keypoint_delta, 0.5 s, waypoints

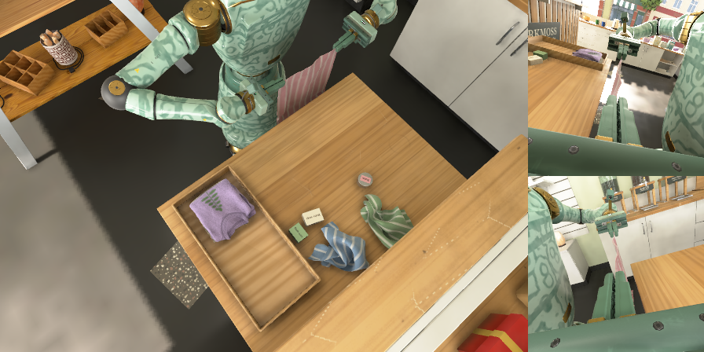R 45 823 616, 79 14 60, 60 5 -80, 2. L 240 825 761, -77 15 -62, -63 -4 78, 2. Base. Camera 1011, -1 94 34, 100 1 0

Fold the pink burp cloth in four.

R495561508517505476507512482 L493561508518506479515513490 B500500500
